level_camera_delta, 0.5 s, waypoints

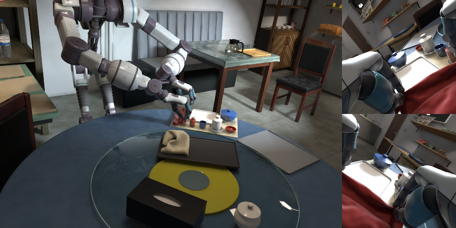R 141 739 1525, 34 94 0, 93 -34 -9, 0, tips 21 53 151, 30 69 154, 6 66 152. L 177 739 1707, 32 94 -12, -91 34 25, 0, tips 22 -54 150, 29 -71 154, 6 -67 152. Base. Camera 794, 4 43 90, 100 -9 0

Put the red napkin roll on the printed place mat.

R492507502500500505500t502513495i499489495m500497499 L492506502502500505501t503488495i500513495m500502499 B500500500
